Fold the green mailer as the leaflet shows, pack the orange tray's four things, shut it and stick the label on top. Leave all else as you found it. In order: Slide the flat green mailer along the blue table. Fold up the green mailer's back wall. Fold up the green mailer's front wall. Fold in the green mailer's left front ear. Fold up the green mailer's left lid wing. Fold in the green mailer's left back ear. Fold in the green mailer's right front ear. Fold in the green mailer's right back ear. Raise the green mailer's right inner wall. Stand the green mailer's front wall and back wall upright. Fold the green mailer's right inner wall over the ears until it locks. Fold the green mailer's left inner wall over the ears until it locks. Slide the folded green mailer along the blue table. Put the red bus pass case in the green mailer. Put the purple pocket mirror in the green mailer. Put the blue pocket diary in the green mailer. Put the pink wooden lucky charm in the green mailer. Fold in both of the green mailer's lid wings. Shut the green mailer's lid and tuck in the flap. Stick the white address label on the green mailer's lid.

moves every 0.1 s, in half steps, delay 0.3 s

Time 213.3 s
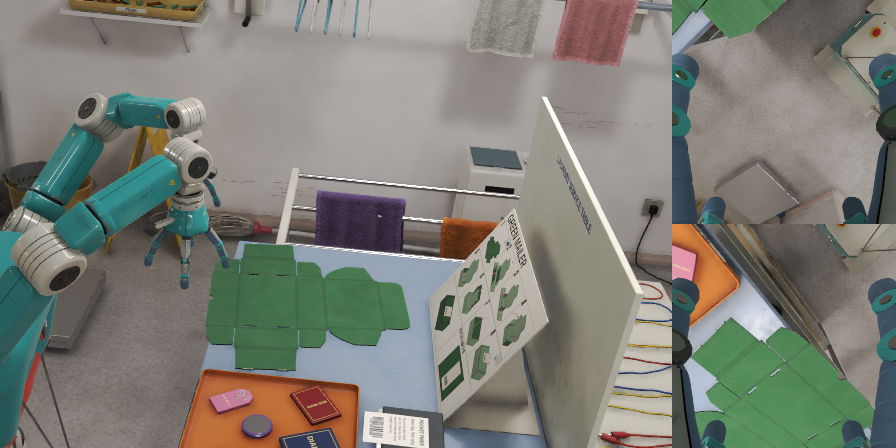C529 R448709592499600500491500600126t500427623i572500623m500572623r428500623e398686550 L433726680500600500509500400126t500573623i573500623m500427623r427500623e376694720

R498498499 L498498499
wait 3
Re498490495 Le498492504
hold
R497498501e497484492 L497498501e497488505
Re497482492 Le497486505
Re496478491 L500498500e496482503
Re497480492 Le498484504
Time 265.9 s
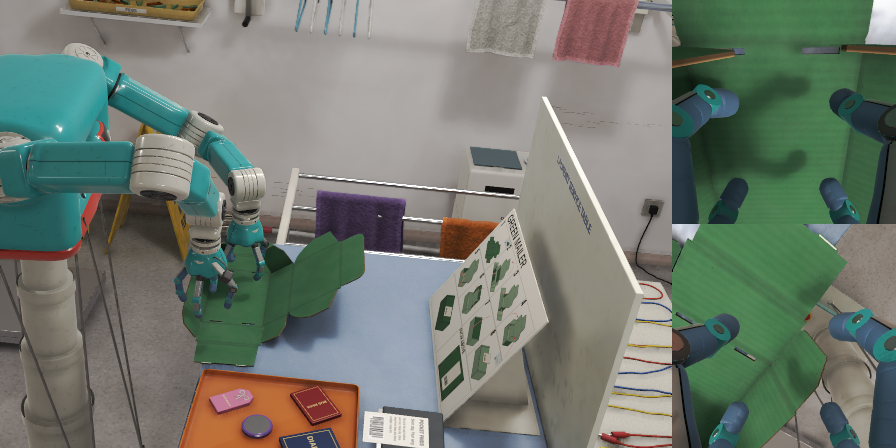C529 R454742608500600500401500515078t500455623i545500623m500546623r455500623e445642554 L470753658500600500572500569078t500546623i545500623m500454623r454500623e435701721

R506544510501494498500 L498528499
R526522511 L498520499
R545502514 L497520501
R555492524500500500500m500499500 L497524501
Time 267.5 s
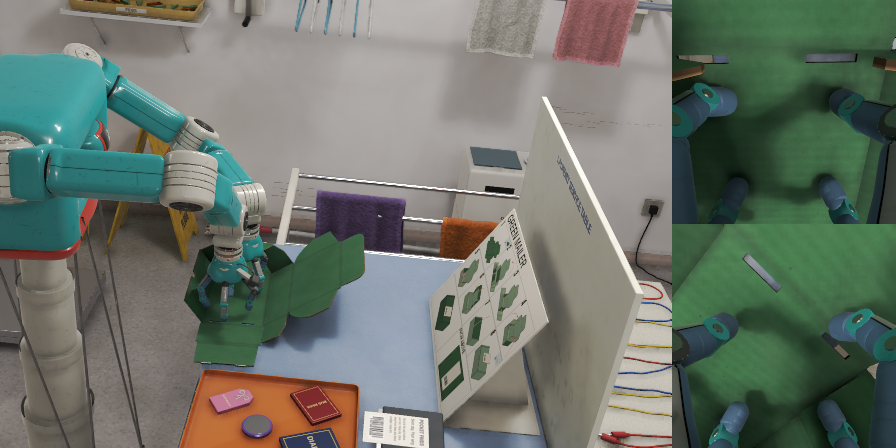C529 R463759631500600500400500502076t500454623i545500623m500543624r455500623e452659577 L470762658499600499572501569078t500546623i547500623m500454623r456500623e433704720

R506486488 Li497500502
R509470473m500503500
R508458462 Lr495500501
R499452453m500503499 Li496500501
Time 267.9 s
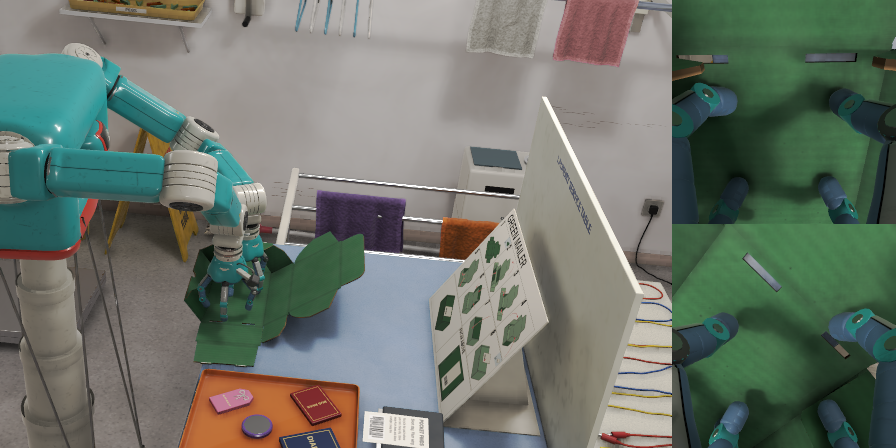C529 R463758630500600500400500502077t500454623i545500623m500544624r455500623e452658576 L470762658499600498572502569078t500546623i547500623m500454623r456500623e433704720

R490452448m500501500 Lm500499501
R488464458 Lr494500501
R491476473m500499500
R496488487
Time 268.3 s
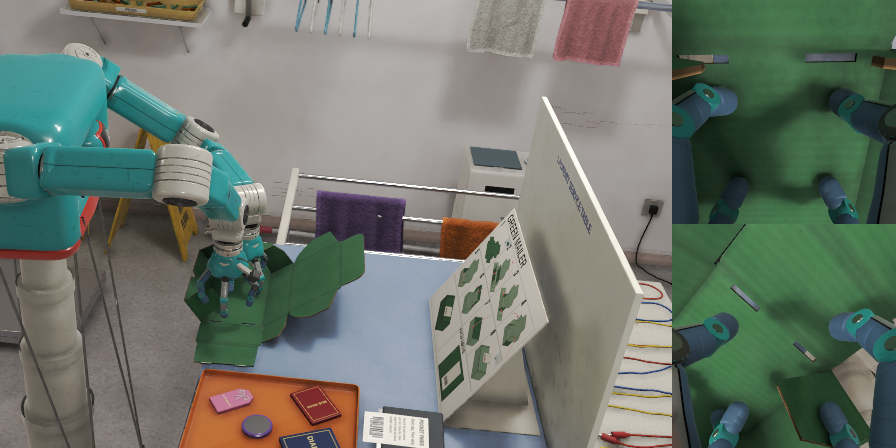C529 R463749621500600500400500502079t500454623i545500623m500547623r455500623e450650566 L470762658499600499572501569078t500546623i547500623m500454623r456500623e433704720

hold
Li495500501r493500500
hold
Lm500499500
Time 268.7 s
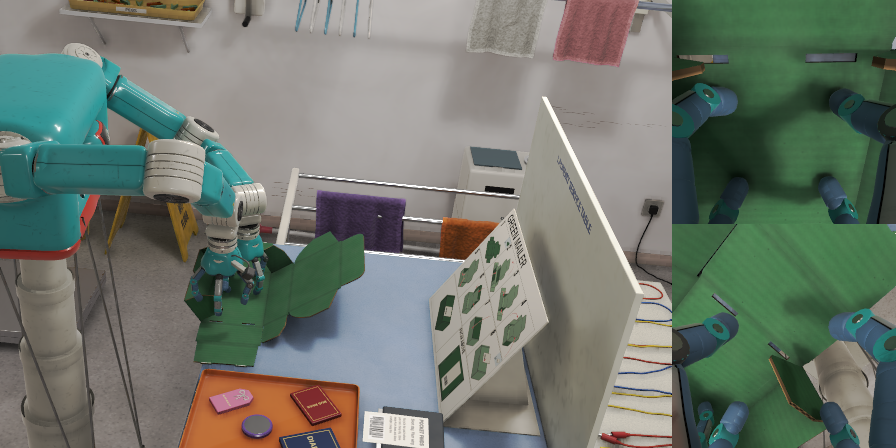C529 R461745617500600500400500502078t500454623i545500623m500546623r455500623e449647562 L470762658499600499572501569078t500546623i547500623m500454623r456500623e433704720

Lr493500500
R504500500
R506502501 Lr492500501
R504502500 Li494500501m500499501
hold
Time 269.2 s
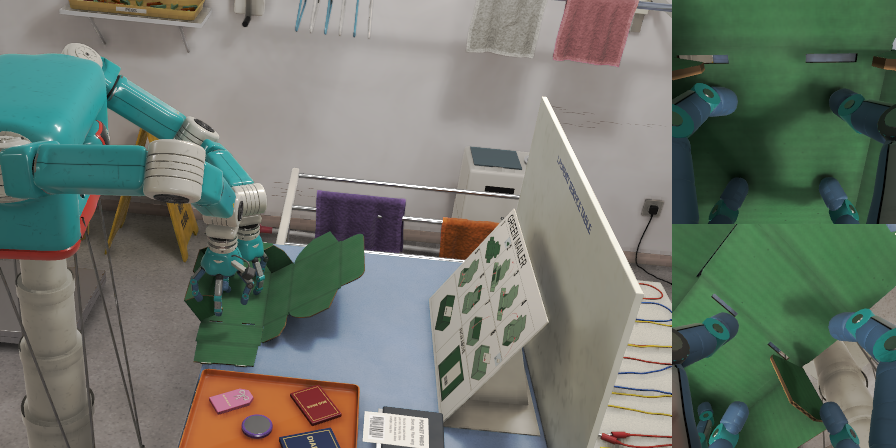C529 R462745617500600500400500502078t500454623i545500623m500546623r455500623e449647562 L470762658499600499572501569078t500546623i547500623m500454623r455500623e433704720

hold
R513498493502506505500
R527498487505512512500 L496528503
R546498476510522521500 L497530501i494500501r492500501
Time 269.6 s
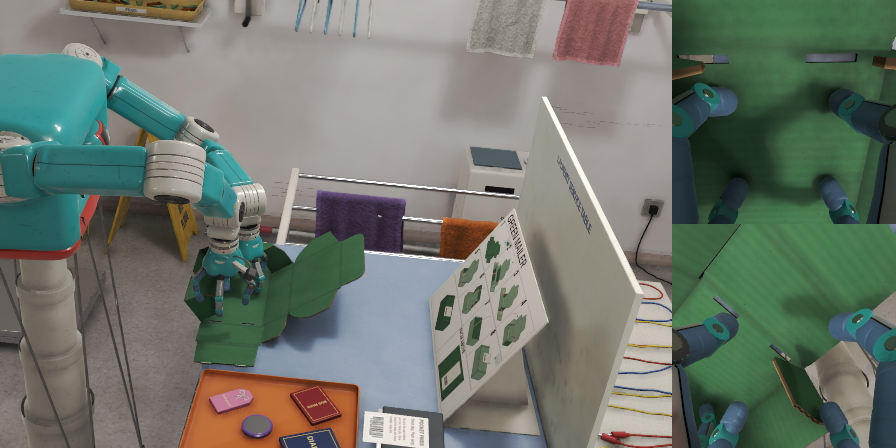C529 R462746617500600500400500502078t500454623i545500623m500546623r455500623e449647562 L470762658499600499572501569078t500546623i547500623m500454623r455500623e433704720

R561500468512530529500e497536471
R573500463513536531500 Lr491500501
R574500464513536531500 Li493500501
R565510465512532529500
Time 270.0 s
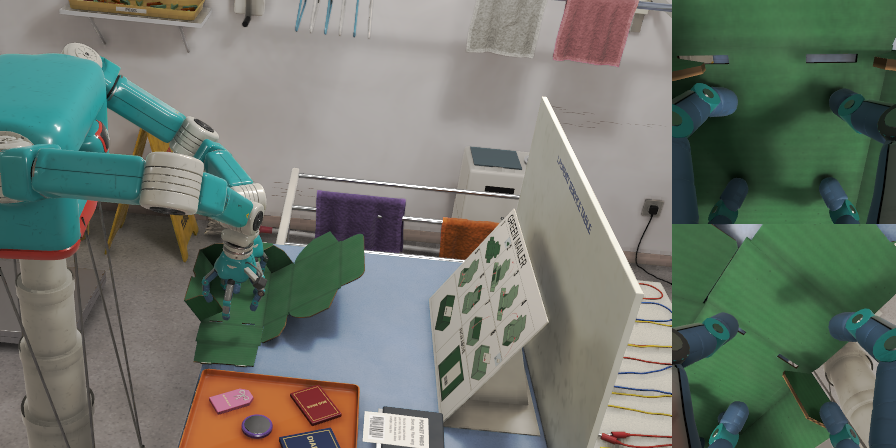C529 R470746613486599507403485517078t500454623i545500623m500546623r455500623e448653557 L470762658499600499572501569078t500546623i546500623m500454623r455500623e433704720

R551522474511526523500
R533536483508518515500
R517544493504508506500
R507542504 Lr490500501
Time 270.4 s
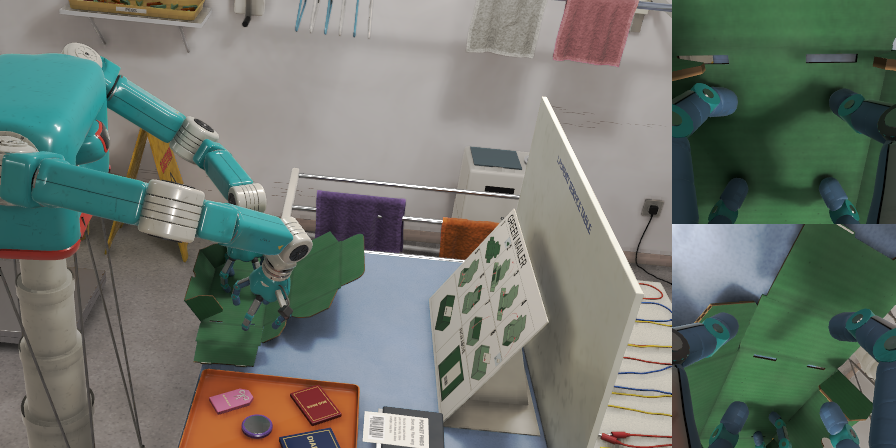C529 R483748607469593522415463536078t500454623i545500623m500546623r455500623e449665557 L470762658499600499572501569078t500546623i546500623m500454623r455500623e433704720

R504530513 Lm500499502
R502516523e506510523
R501504530e506498523 Li492500501
R494490530
